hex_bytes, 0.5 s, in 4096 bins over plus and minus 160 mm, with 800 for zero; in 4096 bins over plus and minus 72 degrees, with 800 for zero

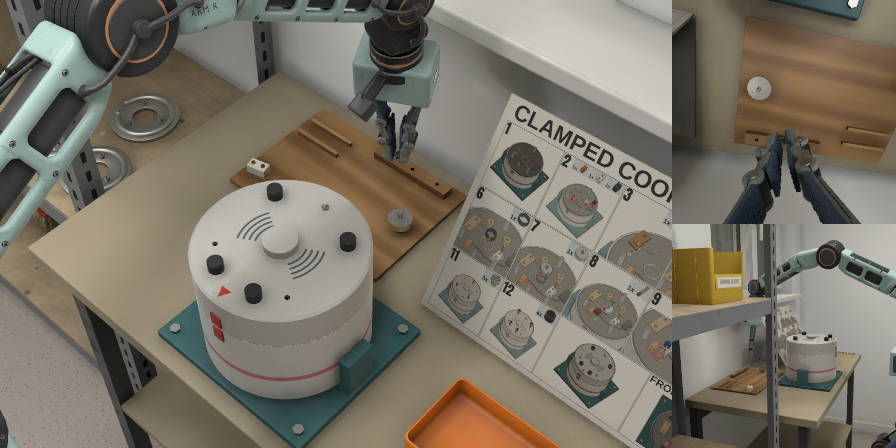R 65 922 941, 4 99 14, -96 0 28, 8. Base. Camera 1754, -1 75 66, 100 2 0

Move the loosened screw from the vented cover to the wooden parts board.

63C7C5AB58727D9A9CFFF800800800
